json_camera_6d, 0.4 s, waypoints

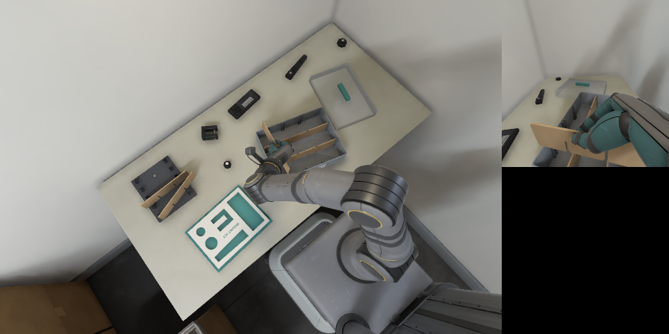R 74 -74 928, -24 -45 86, 94 -32 10, 0, tips 13 32 104, 14 43 105, 6 37 55. Base. Camera 992, -3 -31 -95
{"arm": {"position": [0.074, -0.074, 0.928], "rotation": [-0.230, -0.838, -0.495, 0.944, -0.317, 0.097], "gripper": 0.000, "thumb": [0.013, 0.032, 0.104], "index": [0.014, 0.043, 0.105], "middle": [0.006, 0.037, 0.055]}, "base": [0.000, 0.000, 0.000]}

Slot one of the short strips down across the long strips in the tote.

{"arm": {"position": [0.089, -0.076, 0.932], "rotation": [-0.185, -0.850, -0.493, 0.964, -0.254, 0.075], "gripper": 0.000, "thumb": [0.014, 0.037, 0.102], "index": [0.014, 0.042, 0.104], "middle": [0.006, 0.037, 0.056]}, "base": [0.000, 0.000, 0.000]}
